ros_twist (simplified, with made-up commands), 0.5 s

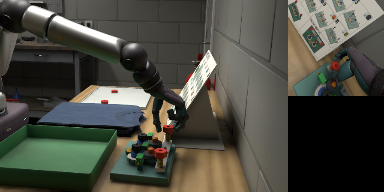R 697 -124 85, -1 -1 -100, 90 43 -1, 38, tips 15 20 125, 24 73 125, 6 73 125, -10 40 66, -21 39 60. Base. Camera 733 -1094 412, -11 97 -24, 99 11 2

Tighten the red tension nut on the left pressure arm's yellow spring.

twist: {linear: {x: -0.001, y: -0.001, z: 0.001}, angular: {x: 0.01, y: 0.00, z: 0.09}}
gripper: {position: 0.038}
thumb: {thumb_x: 0.000, thumb_y: 0.000, thumb_z: 0.000}
index: {index_x: 0.000, index_y: 0.000, index_z: 0.000}
middle: {middle_x: 0.000, middle_y: 0.000, middle_z: 0.000}
ring: {ring_x: 0.000, ring_y: 0.000, ring_z: 0.000}
little: {little_x: 0.000, little_y: 0.000, little_z: 0.000}
cmd_vel: {linear: {x: 0.000, y: 0.000}, angular: {z: 0.000}}
